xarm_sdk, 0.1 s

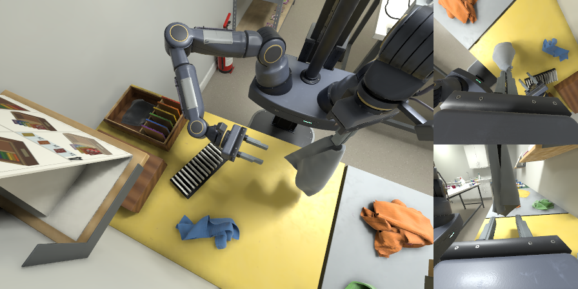R 466 -68 186, -4 100 -9, 100 4 0, 43. L 450 75 388, 9 5 -99, 69 -72 2, 2. Base. Camera 740 -70 801, -36 -21 -91, -43 90 -4
right.set_servo_cartesian([465.8, -67.6, 185.7, -178.8, -85.0, 91.2])
right.set_gripper_position(336)
left.set_servo_cartesian([449.6, 74.7, 388.3, 178.8, -5.7, 44.1])
left.set_gripper_position(15)
base.move(0.0, 0.0, 0.0)

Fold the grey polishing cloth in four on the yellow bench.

right.set_servo_cartesian([465.2, -66.9, 187.5, -179.4, -85.1, 91.7])
right.set_gripper_position(313)
left.set_servo_cartesian([449.2, 75.1, 388.7, 178.7, -4.2, 50.9])
left.set_gripper_position(27)
base.move(0.1, 0.0, 0.0)
